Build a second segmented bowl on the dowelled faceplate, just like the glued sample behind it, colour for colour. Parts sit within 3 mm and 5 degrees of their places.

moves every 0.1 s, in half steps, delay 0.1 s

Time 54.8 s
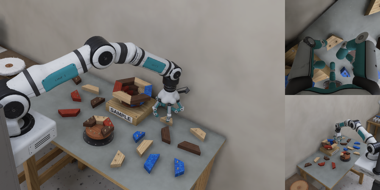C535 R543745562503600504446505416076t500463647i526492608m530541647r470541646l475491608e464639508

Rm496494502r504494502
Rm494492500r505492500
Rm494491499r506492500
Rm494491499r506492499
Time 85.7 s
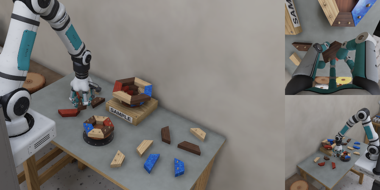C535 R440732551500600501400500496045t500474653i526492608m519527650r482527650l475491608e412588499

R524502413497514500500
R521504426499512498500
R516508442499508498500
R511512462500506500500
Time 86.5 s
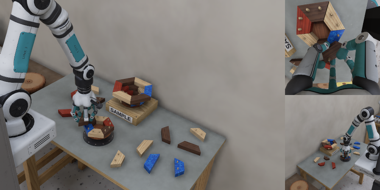C535 R445736531500600500400500507045t500474653i526492608m519527650r482527650l475491608e415585490

hold
hold
R503500498
hold
R503502498
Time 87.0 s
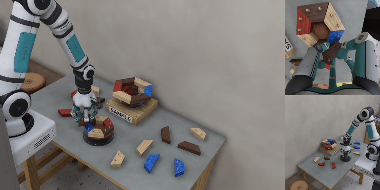C535 R446736530500600500400500507045t500474653i526492608m519527650r482527650l475491608e415585490

R502504499
R502506499
R500506497
R500504497
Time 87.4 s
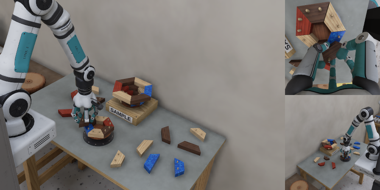C535 R446737530500600500400500507045t500474653i526492608m519527650r482527650l475491608e416586491

hold
hold
R499498498
R498496497
hold
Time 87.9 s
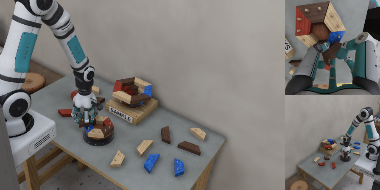C535 R446738530500600500400500507045t500474653i526492608m519527650r482527650l475491608e416586491

hold
R502498496
R505500496
R503500498
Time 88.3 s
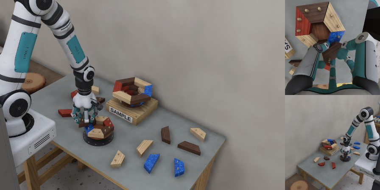C535 R446737530500600500400500507045t500474653i526492608m519527650r482527650l475491608e416586491

R503500500
R501500502
R498500501
hold
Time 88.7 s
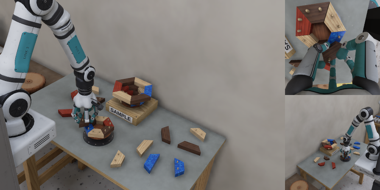C535 R446738531500600500400500507045t500474653i526492608m519527650r482527650l475491608e416586491

R498500497
R499500496
R502500496
R502500496
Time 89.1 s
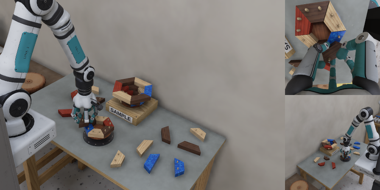C535 R446738531500600500400500507045t500474653i526492608m519527650r482527650l475491608e416586492

R500500497
hold
hold
R500502497
R500504497
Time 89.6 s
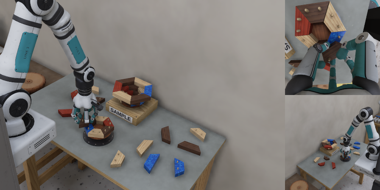C535 R446738530500600500400500507045t500474653i526492608m519527650r482527650l475491608e416586492

R500504497
R500504497
hold
hold
